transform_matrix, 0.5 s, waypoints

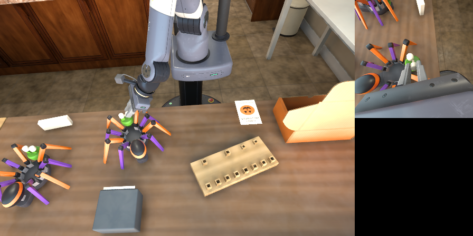R 398 -273 102, 3 -59 -81, -97 -22 12, 17. Base. Camera 876 -65 687, -59 -3 -80, 4 100 -7
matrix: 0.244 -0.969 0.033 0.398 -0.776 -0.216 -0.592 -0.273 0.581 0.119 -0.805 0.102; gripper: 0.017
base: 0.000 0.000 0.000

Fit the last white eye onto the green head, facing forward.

matrix: 0.258 -0.966 0.028 0.398 -0.836 -0.238 -0.495 -0.274 0.485 0.105 -0.868 0.140; gripper: 0.000
